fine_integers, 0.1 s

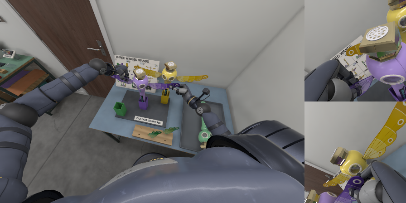R 486 -246 342, 59 80 -1, 79 -59 -18, 0, tips 14 41 124, 24 49 125, 5 53 125, -10 43 56, -22 42 51. L 631 6 329, 2 -15 -99, -78 61 -11, 0, tips 15 -40 124, 21 -50 126, 4 -49 125, -13 -47 122, -27 -49 109. Base. Head -16 57. Camera 118 -20 810, 52 -15 -84, -28 -96 0
48575,-24609,34172,-16939,-6656,-15269,0,1448,4088,12382,2376,4869,12522,468,5267,12480,-1024,4284,5608,-2182,4194,5076,63052,602,32886,13447,-27776,2254,0,1502,-3963,12370,2100,-5007,12557,362,-4872,12474,-1275,-4653,12154,-2734,-4917,10931,0,0,0,-2798,9949

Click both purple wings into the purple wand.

49006,-24517,34158,-16839,-6785,-15146,13,2425,7605,10375,1589,2571,11224,505,3875,11706,-1061,4236,5573,-2141,4192,5068,62715,490,32770,13742,-27577,2172,21,1702,-7173,10669,1822,-2559,11286,455,-4196,12099,-1178,-4280,11965,-2736,-4947,10932,-14,-4,0,-2795,9949
